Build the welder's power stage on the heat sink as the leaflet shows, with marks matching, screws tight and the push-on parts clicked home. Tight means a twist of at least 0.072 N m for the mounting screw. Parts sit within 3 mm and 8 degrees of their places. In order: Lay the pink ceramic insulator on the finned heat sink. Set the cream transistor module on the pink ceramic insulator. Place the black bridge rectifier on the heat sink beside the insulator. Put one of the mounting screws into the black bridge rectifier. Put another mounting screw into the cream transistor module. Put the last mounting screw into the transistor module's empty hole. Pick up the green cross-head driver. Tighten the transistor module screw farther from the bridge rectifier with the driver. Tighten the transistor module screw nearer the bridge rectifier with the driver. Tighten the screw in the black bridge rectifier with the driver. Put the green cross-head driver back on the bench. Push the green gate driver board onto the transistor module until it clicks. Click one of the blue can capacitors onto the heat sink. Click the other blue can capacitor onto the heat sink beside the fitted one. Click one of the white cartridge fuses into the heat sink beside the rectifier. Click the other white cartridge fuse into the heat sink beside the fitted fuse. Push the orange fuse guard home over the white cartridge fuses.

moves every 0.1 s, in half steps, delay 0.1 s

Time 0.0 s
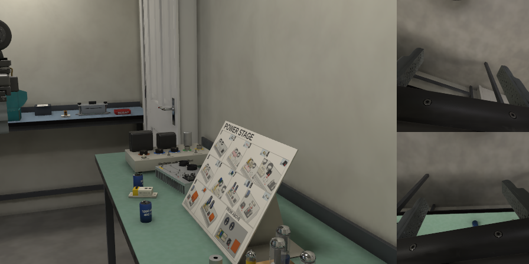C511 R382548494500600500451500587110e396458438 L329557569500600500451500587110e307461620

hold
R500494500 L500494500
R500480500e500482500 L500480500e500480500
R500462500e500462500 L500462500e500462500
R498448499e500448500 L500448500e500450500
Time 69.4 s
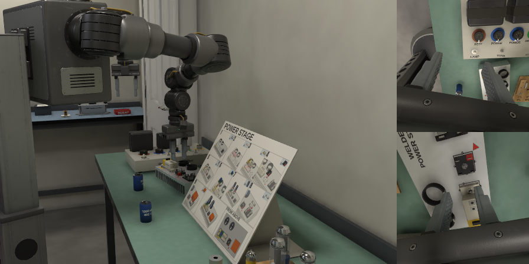C511 R485599623500600500413500451034e515503577 L427549679500600500600500508060e376458705

R614508494e529488460
R616518495e523500466
R614526494e515508478
R609532496
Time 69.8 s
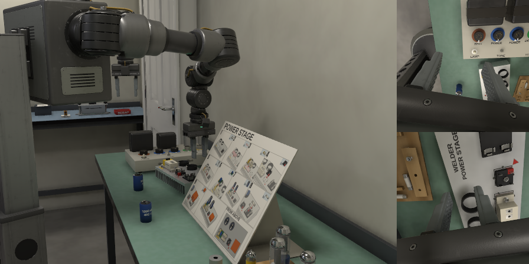C511 R506601622500600500413500451034e519502571 L427549679500600500600500508060e376458705

R601538495
R587542497
R558546496
R531542499
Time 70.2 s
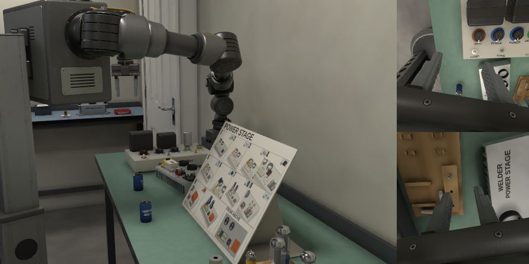C511 R525608622500600500413500451034e518507570 L427549679500600500600500508060e376458705

R510528499
R501510501501502499500
hold
hold
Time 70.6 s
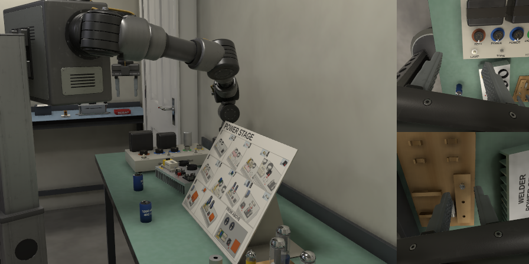C511 R527613622500600500413500452034e518510571 L427549679500600500600500508060e376458705

hold
R501512501500500500490
R501524501
R501532501
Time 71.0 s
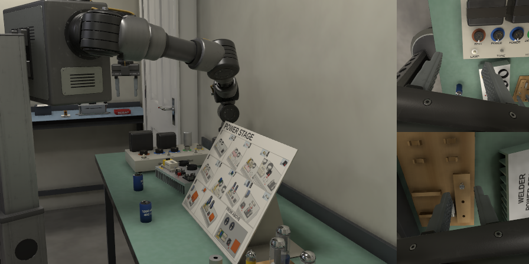C511 R527614622500600500412500452030e517511571 L427549679500600500600500508060e376458705

R501526501
R500516500
hold
R500500500
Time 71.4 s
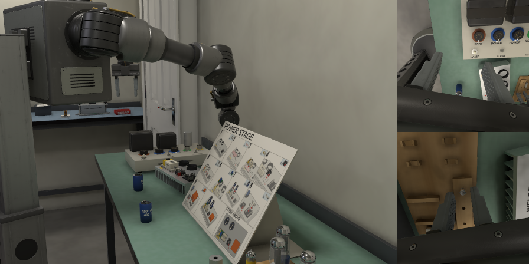C511 R527619622500600500412500452024e515514572 L427549679500600500600500508060e376458705

R500500500500500500477
hold
hold
hold
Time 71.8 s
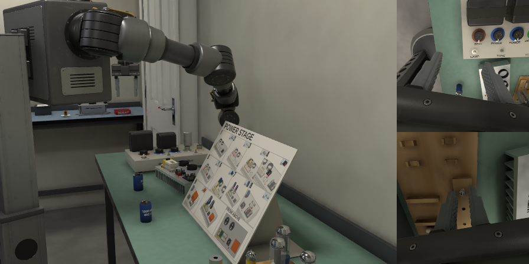C511 R527619622500600500412500452009e515514572 L427549679500600500600500508060e376458705

hold
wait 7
R500478500
R497452500
R487422504
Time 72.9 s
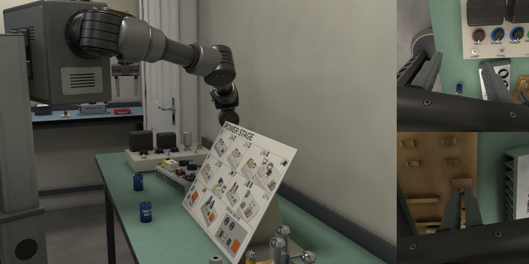C511 R527618622500600500413500452008e516514572 L427549679500600500600500508060e376458705

R471410507e519430494
R449410519e508434503
R428420525e498446515
R409440531e487468528
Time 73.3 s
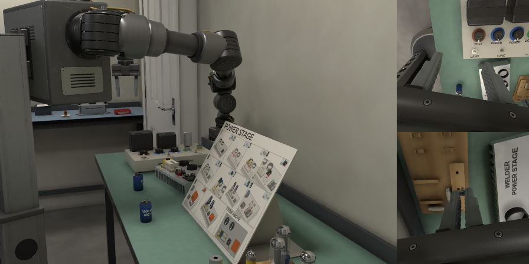C511 R521600624501600501412501452008e519500571 L427549679500600500600500508060e376458705

R400456536e475476538
R395472539
R390482540
R389494538
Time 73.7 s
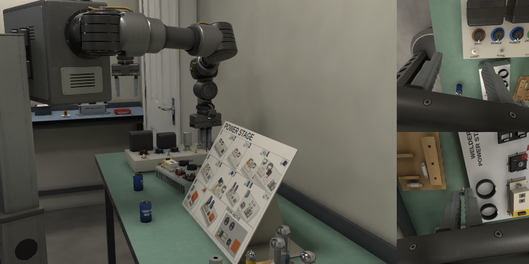C511 R504592630501600500412501452008e515496577 L427549679500600500600500508060e376457705

R389500538
R391508537
R393518537
R408536532
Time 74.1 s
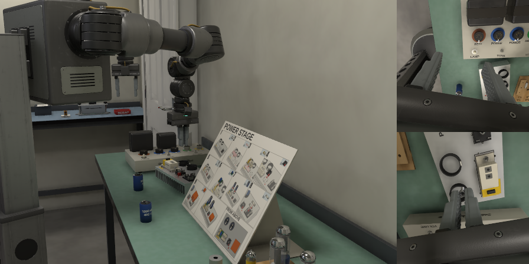C511 R483592637501600500412500452008e506499587 L427549679500600500600500508060e376457705

R428552525e444536540
R458558516
R483550508
R496530501
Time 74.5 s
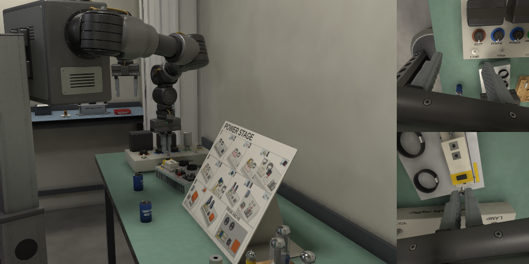C511 R468602643501600500412500452008e494507595 L427549679500600500600500508060e376458705

hold
R501502499
hold
hold
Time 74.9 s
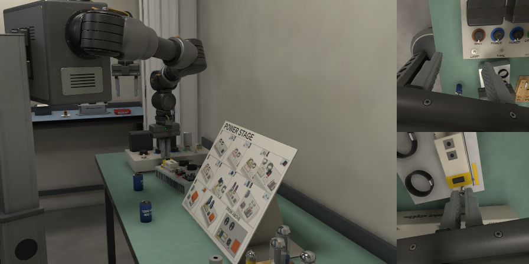C511 R468605643500600500413500452008e494508595 L427549679500600500600500508060e376458705

hold
R501500501
R501502501
R500506500
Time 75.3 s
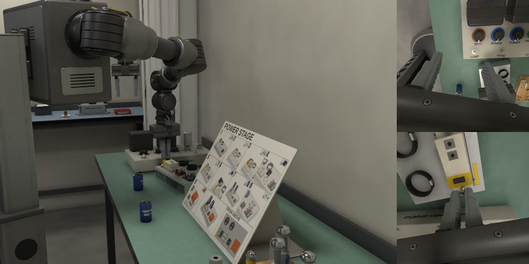C511 R468605643500600500412500452008e494508595 L427549679500600500600500508060e376458705

R499508499
R500510500
R500512500
R500514500
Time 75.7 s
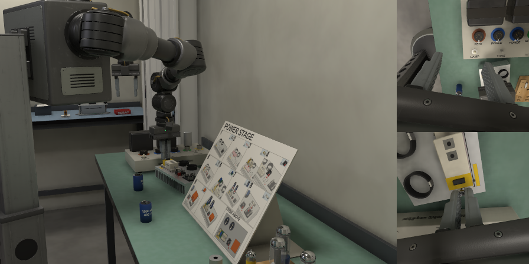C511 R468606643500600500412500452008e493509595 L427549679500600500600500508060e376458705

R500516500
R500514500
R500510500
hold
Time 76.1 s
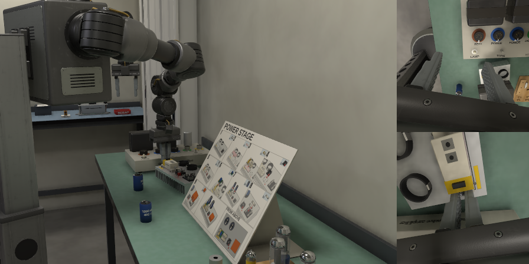C511 R468609643500600500412500452008e492511595 L427549679500600500600500508060e376458705

hold
hold
R501500499500500500510
R501500499500500500509
hold
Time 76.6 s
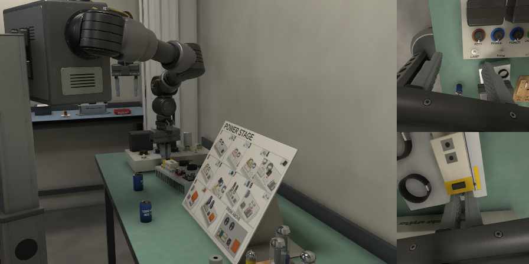C511 R468610643500600500412500452017e492512595 L427549679500600500600500508060e376458705

hold
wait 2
R502476496500500500540 L508512517500508500488
R506454489500496500540 L519526536500518497500
R521434470500490500540 L531542561500536497500
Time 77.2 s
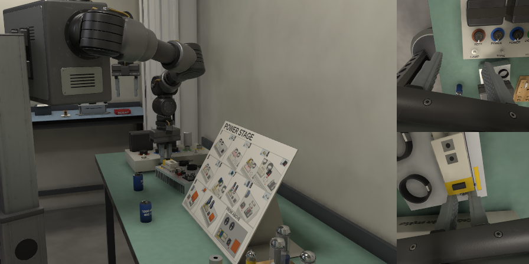C511 R468609643500600500413500452018e493511595 L427549680500600500600500507058e376458705

R535428447500484500528 L539552576500550494500
R550426427500480500500e579434442 L545560586500564494500
R555428418499476501500 L548562589499574493500
R557432414499472501500 L547562587499580493500
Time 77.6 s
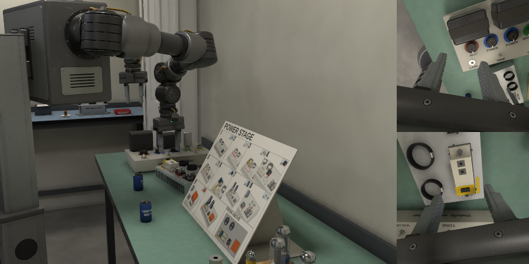C511 R475594632501600501418501442060e508497585 L435560696503600499596497471048e379468708

R555434412499468501500 L545562589498584491500
R557432414500466500500e561424421 L545562589496582493500e541552498
R557432414497466500500e549412420 L546562590496580493500e554562494
R557432414497466500500e544416414 L545560586496570496500e569562486
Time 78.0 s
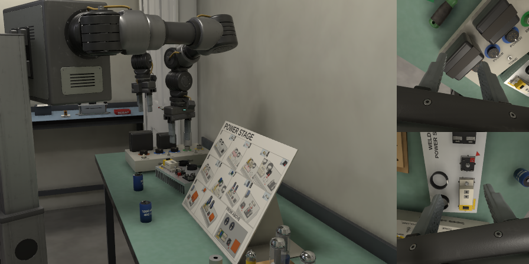C511 R486581616501600501432501427060e520484570 L444572712505600493567491426048e387477708

R555434412499464501500e542432406 L541556581496560496500e578564478
R557432411499464501500 L535546565497544497500e575556475
R557432411499466501500 L526534547499528499500e561550475
R557432414500470500500 L514516525501514499500e533528483
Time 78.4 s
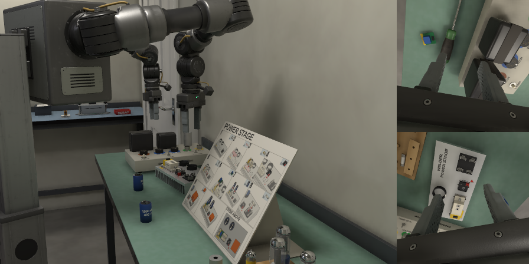C511 R497568600500600500451500413060e528472550 L451583727504599488536487408048e401488703

R555434415500472500500
R552434418499474499500
R549442420497478500500e502452398
R541450438499484499500e491448422
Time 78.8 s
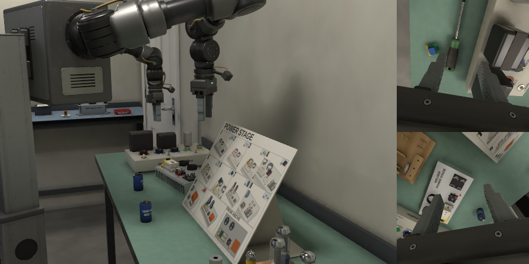C511 R508555583500600501468501405060e530463529 L452584729504599489532488406048e402490702

R532462455500490500500e490460439
R515480475
hold
hold
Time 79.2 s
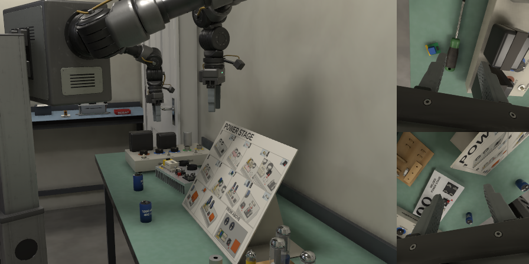C511 R513549575500600501474501404060e529458520 L452584729504599489532488406048e402490702

hold
hold
hold
L494518497
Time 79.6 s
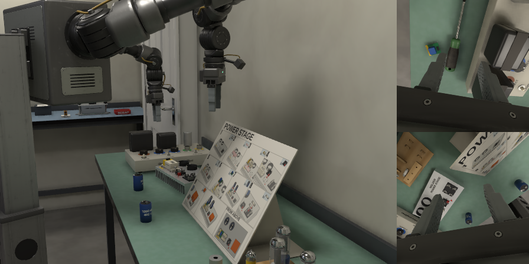C511 R513549576500600501474501404060e529458521 L452584729504599489532488406048e402490702

L489538494497500500500
R500500500 L482564492496500498500
L481578493494500497500
L481588493494502497500
